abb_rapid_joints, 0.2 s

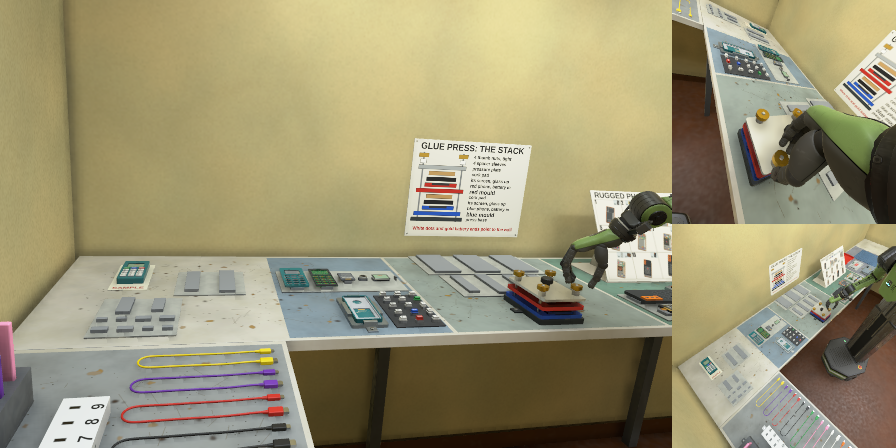R joints -38 25 130 -56 39, 289 -249 105, 3 6 -100, 96 -26 2, 32, tips 15 24 125, 21 74 126, 4 69 126, -13 69 122. Torso joints 825. Base. Camera 534 1052 478, 28 -93 -23, -95 -30 7
MoveAbsJ [-38.2,25.2,130.4,-56.0,38.6], vmax, fine, tool0;
g_MoveTo 32.5;
Set_thumb [14.9,24.2,124.7];
Set_index [21.0,74.4,126.1];
Set_middle [3.7,68.9,126.1];
Set_ring [-12.6,68.9,121.9];
Set_torso [824.7];
Set_base [0.0,0.0,0.0];

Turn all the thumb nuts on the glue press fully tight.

MoveAbsJ [-38.2,25.7,131.6,-57.3,39.2], vmax, fine, tool0;
g_MoveTo 35.4;
Set_thumb [14.9,19.2,124.7];
Set_index [21.0,74.4,125.1];
Set_middle [4.7,70.8,125.1];
Set_ring [-12.6,74.9,121.9];
